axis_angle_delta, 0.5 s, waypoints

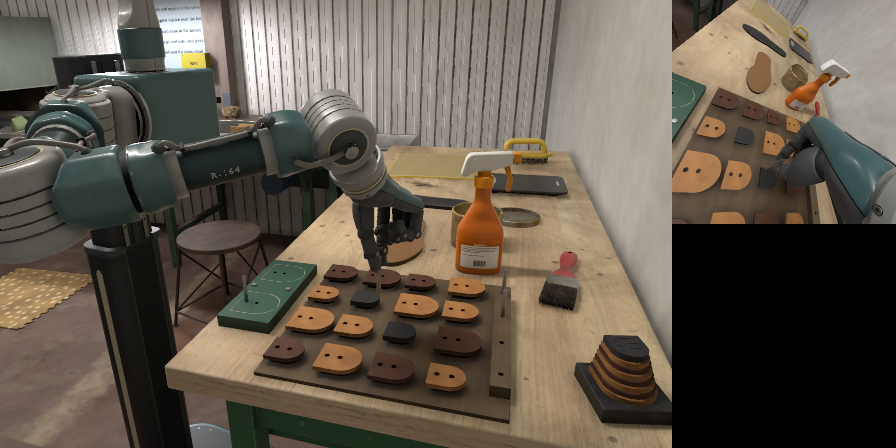R 550 -109 1024, 2 0 -100, 20 98 0, 0, tips 15 36 125, 16 53 126, 6 44 73, -10 40 64, -22 39 58. Camera 781 -703 1314, -42 84 -35, 90 44 -3

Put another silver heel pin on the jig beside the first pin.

position: -18.6 -1.8 -0.3; rotation: -0.02 0.02 1.00 19.4; thumb: 0.0 0.4 -0.1; index: 0.0 0.2 -0.1; middle: 0.0 0.0 0.1; ring: 0.0 0.0 0.0; little: 0.0 0.0 0.0
